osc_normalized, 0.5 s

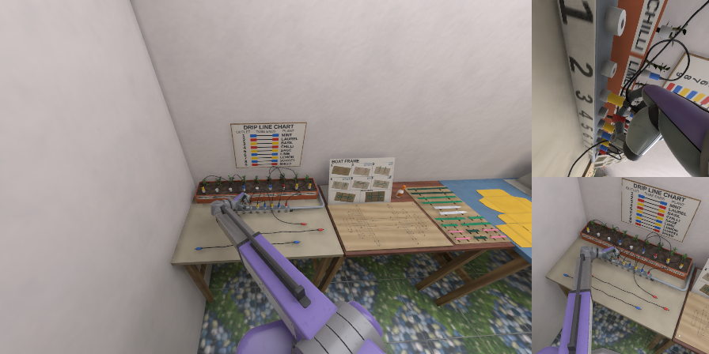R 756 71 72, -17 -89 -43, 98 -17 -3, 0, tips 18 36 105, 23 58 104, 7 32 69, -8 29 63, -17 31 55. Base. Camera 39 153 893, 74 -17 -64, -23 -97 0

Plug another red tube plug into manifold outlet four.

[-0.004, 0.011, -0.045, -0.023, -0.014, 0.000, 0.99, 0.000, 0.000, 0.000, 0.000, 0.000, 0.000, 0.000, 0.007, 0.007, 0.000, 0.000, 0.000, 0.005, -0.006, 0.002, 0.000, 0.000, 0.000]
